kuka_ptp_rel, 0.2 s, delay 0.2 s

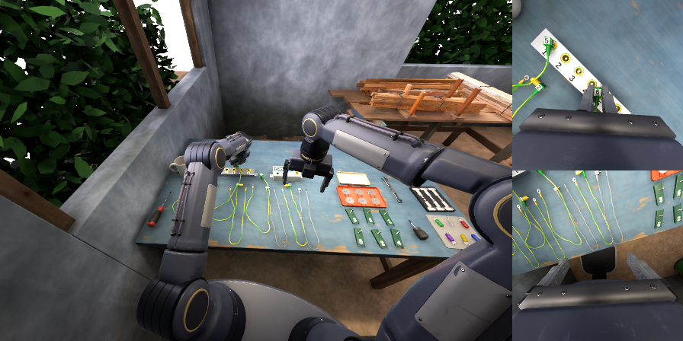R joints -15 32 26 83 -29 83 47, 446 -29 308, 0 0 -100, 0 -100 0, 110. L joints 1 65 -9 50 -35 53 66, 702 316 73, 23 29 -93, 80 -60 1, 15. Torso joints 535. Camera 52 22 750, 67 18 -72, 27 -96 0

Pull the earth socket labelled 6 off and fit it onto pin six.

L: PTP_REL {A1 -1.09, A2 2.17, A3 -0.15, A4 -1.96, A5 0.16, A6 0.61, A7 1.07}
L: GRIP(0.0)
